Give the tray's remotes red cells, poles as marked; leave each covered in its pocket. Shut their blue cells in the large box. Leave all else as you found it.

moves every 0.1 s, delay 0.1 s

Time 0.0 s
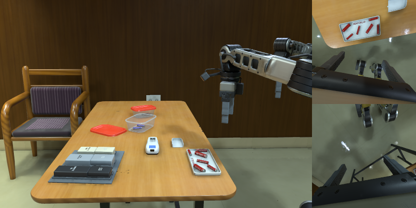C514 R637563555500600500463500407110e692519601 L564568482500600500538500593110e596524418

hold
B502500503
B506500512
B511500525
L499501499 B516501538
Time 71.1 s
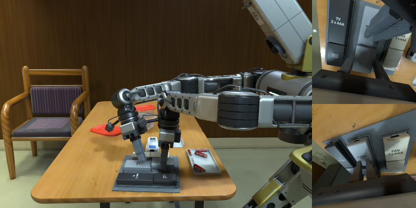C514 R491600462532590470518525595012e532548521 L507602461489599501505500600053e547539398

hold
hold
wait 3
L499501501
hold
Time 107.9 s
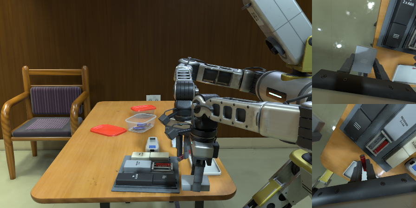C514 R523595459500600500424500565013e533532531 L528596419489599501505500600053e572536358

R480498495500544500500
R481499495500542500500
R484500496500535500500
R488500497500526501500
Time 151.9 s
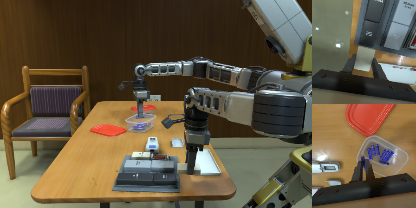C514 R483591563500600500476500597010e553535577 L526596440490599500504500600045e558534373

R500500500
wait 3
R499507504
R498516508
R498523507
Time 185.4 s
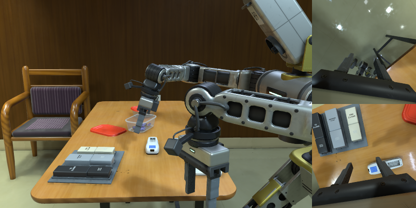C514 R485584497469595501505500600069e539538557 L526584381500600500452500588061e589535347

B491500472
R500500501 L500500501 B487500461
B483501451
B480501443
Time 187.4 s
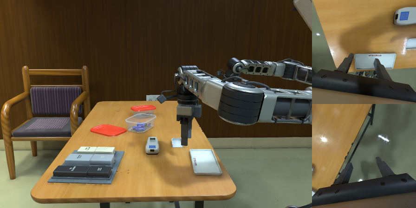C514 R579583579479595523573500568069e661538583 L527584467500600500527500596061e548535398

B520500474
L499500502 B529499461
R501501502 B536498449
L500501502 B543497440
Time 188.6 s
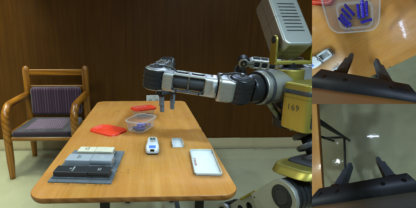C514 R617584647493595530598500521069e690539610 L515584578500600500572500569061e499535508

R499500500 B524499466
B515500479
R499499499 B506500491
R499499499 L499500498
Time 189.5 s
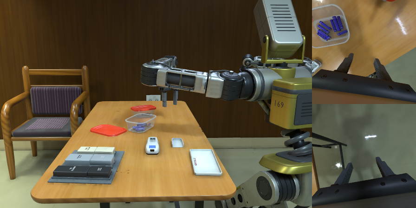C514 R625584654495595531599500514069e695538612 L518584592500600500577500564061e497535523

L469500495498496501460
L453500492497494502471
L442501491497493503500
L437505490496492503500
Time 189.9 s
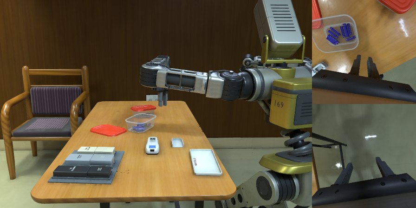C514 R625584654495595531599500514069e695538612 L506584590498600497573503568020e496536521

L436509490496492503500e500500499
L437512490497492504500
L438513491497492505500
L440517491496493504500
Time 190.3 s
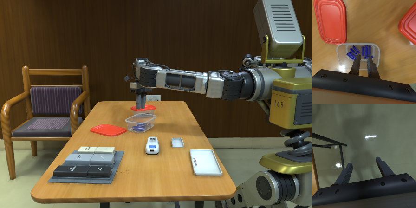C514 R625583655495595531599500514069e695538612 L475588585495599491563511577020e496538521

L445519492497493504500
L458517494498495504500
L472513496499497503500
L486507499
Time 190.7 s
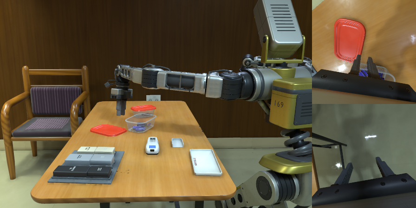C514 R625584655495595531599500514069e695538612 L455595582492599486556516582020e498540528

L496503500
L500500501500500501500
L500500500
hold
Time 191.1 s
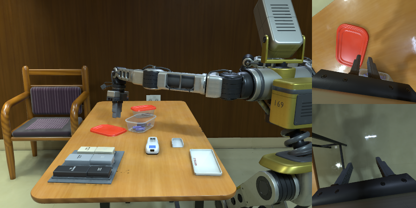C514 R625584655495595531599500514069e695538612 L452597581491598486554517582020e499541530

hold
hold
L499512498
L498523495
L498524496
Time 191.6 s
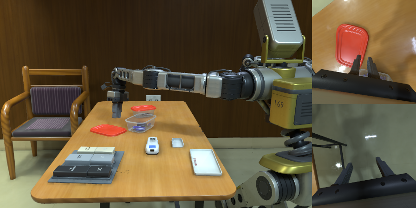C514 R625584655495595531599500514069e695538612 L452598581490598486554517582020e499542530

Re500501500 L499519498e500504501
L499514499
L500509500
hold
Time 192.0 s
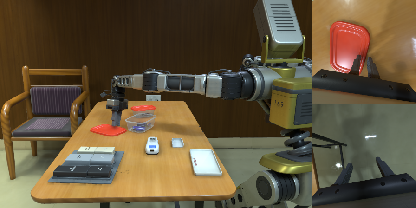C514 R625583655495595531599500514069e695539612 L451607579490598485554518582020e498544530

hold
hold
L499500500500500500495
hold
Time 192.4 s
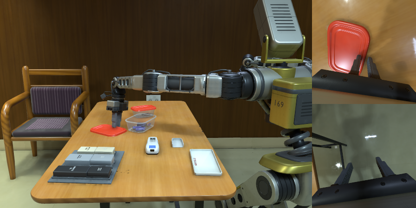C514 R625584655495595531599500514069e695539612 L451608580490598486554517582020e498545530

L500500500500500500495
hold
L500500500500500500497
hold
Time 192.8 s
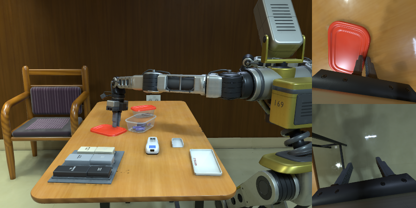C514 R625584655495595531599500514069e695539612 L451608580490598486554517582010e498545530

L500501500500500500497
hold
hold
L498499499
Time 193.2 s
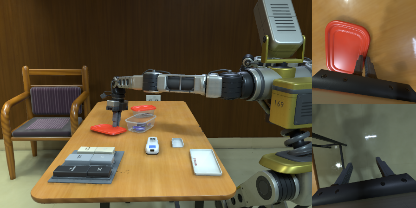C514 R625584655495595531599500514069e695539612 L451608580490598486554517582009e498545530

L495496499
L491491500
L488486500
L490482499
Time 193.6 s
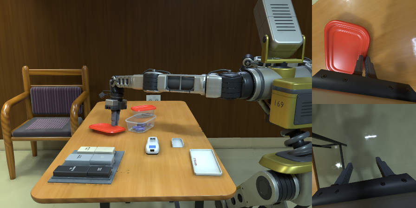C514 R625584655495595531599500514069e695539612 L449606579490599486554517582009e499544531

L493479499
L496477500
L500478500500501500500
L506482499500507499500
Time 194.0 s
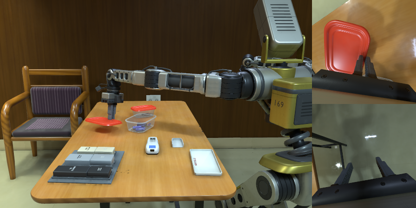C514 R625584655495595531599500514069e695539612 L445596579490599486555517582009e500540534

L511486497500513497500
L517491496500520496500
L522494496500525495500
L524495495500526495500
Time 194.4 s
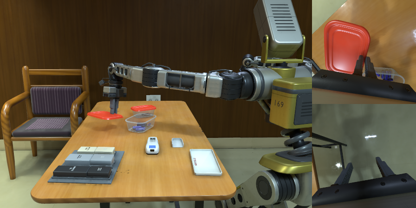C514 R625584655495595531599500514069e695539612 L450591578491599488570515570009e498539527

L524496496501527495500e495498477
L524497496501527495500e497497478
L524498495501527496500
L524499495501528496500
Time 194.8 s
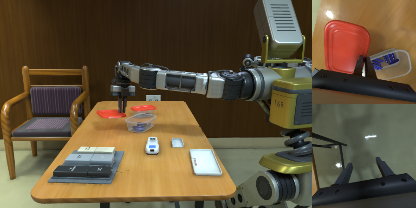C514 R625584655495595531599500514069e695539612 L461589576494599492593509536008e496538516

L524500495501528496500
L524501495502527496500
L524502495502527496500
L523503496502527497500
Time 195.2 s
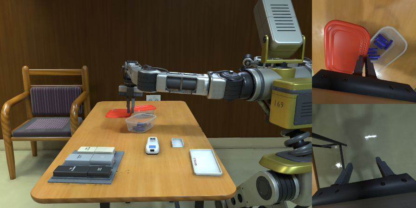C514 R625584655495595531599500514069e695539612 L471589574497600496600503494008e495539508

L522503496502525498500
L516503497501518498500
L510502498501511498500
hold
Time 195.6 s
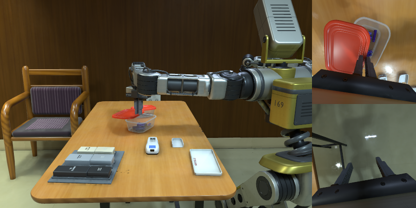C514 R625584654495595531599500514069e695539612 L480590572499600499591501459008e495541502

L501500500500501500500
hold
hold
hold
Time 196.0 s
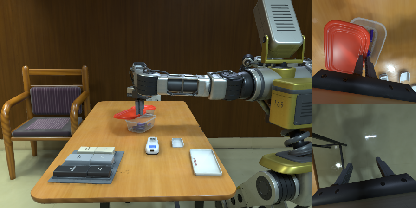C514 R625584655495595531599500514069e695539612 L482590572500600500590500455008e495541502

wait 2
L504501500
L508501500
L513502499501500501500
L518503499
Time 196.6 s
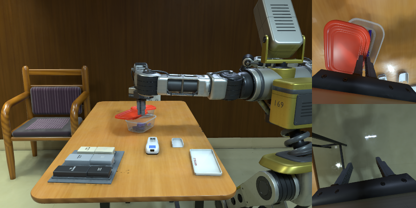C514 R625584655495595531599500514069e695539612 L484591572499600500590500455008e495541501

L520503500501500501500
L519503500
L515504500
L511506500500499500500
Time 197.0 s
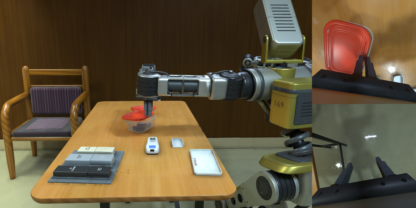C514 R625584655495595531599500514069e695539612 L492592572498600501590502455008e495542499

L507507500
L502506500
L500505500
L500503500
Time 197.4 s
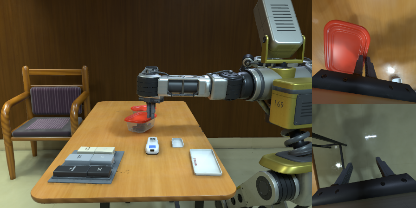C514 R625584655495595531599500514069e695539612 L495595572498600501590502456008e495542499

hold
hold
L500499500500500501505
hold
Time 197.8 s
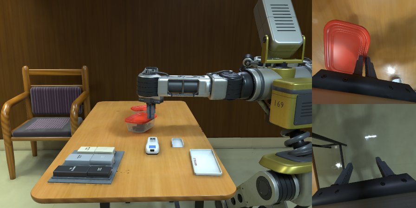C514 R625584655495595531599500514069e695539612 L495595572497600501590503456013e495542499

L500499500
L500499500
hold
hold
hold
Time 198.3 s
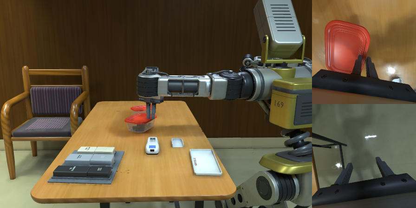C514 R625584655495595531599500514069e695539612 L495595572497600501590503456013e495542499

hold
L500493500
L498487501
L489491505500500499500
L480499509
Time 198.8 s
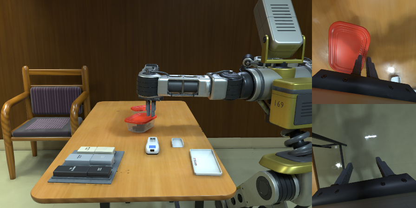C514 R625584655495595531599500514069e695539612 L494592573497600501590503456013e495542500

L475503512499500498500e500495515
L475503513
L483505508
L492508503500500500500
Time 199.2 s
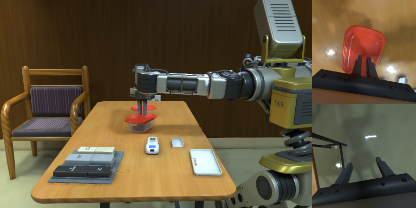C514 R625584655495595531599500514069e695539612 L484593578500600500590500456013e495540506

L498509501
L500509500
L500506500
hold
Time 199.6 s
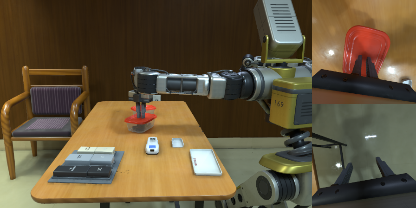C514 R625584655495595531599500514069e695539612 L483596578500600500590500456013e495541507

hold
L500505500
L500508500
L500510500
L500511500
L500512500
L499510500
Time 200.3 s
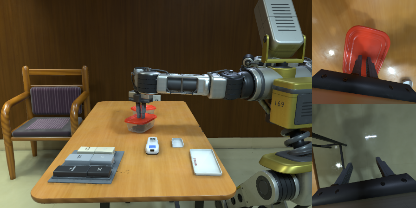C514 R625583654495595531599500514069e695539612 L483596578500600501590501456013e495541507

L499506500
L500502500
hold
L500502500
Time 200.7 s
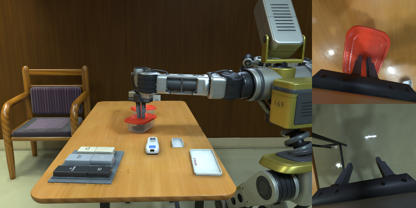C514 R625584655495595531599500514069e695539612 L483596578500600500590500456013e495541507

hold
hold
L499490500500500500540
L499476498500500500540
L497464491500500500529
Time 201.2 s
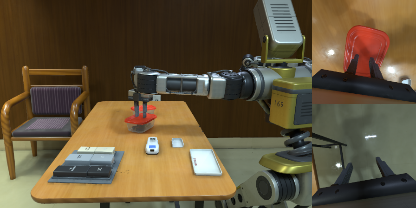C514 R625584655495595531599500514069e695539612 L482591578500600500590500456053e495540507

L494460484
L494466484
L495475487
L497487493
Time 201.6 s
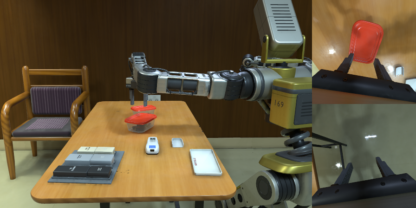C514 R625583655495595531599500514069e695539612 L480578572500600500590500456060e495539503

hold
hold
hold
hold
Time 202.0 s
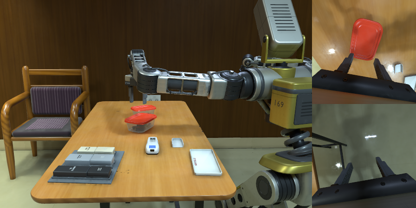C514 R625584655495595531599500514069e695539612 L480576571500600500590500456060e495538502

hold
hold
hold
hold
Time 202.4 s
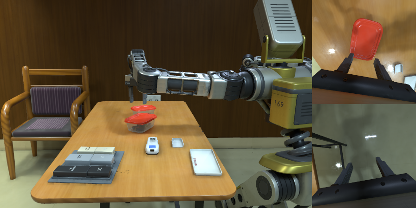C514 R625584655495595531599500514069e695539612 L480576571500600500590500456060e495538502

done
